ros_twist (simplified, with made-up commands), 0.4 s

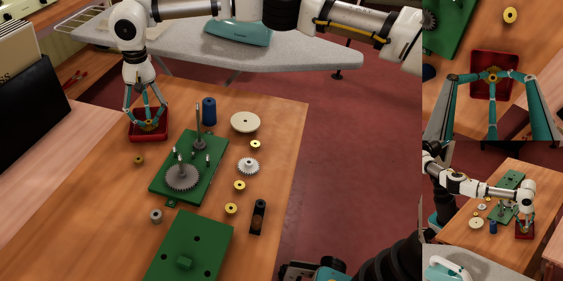R 747 -88 30, 0 0 -100, 99 13 0, 21, tips 0 -16 199, 15 8 199, -15 8 199. Camera 286 424 598, 32 -64 -70, -90 -44 -1

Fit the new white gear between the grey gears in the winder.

twist: {linear: {x: -0.015, y: -0.001, z: 0.188}, angular: {x: 0.00, y: 0.00, z: 0.00}}
gripper: {position: 0.029}
thumb: {thumb_x: 0.000, thumb_y: -0.010, thumb_z: 0.000}
index: {index_x: 0.006, index_y: 0.005, index_z: 0.000}
middle: {middle_x: -0.005, middle_y: 0.004, middle_z: 0.000}
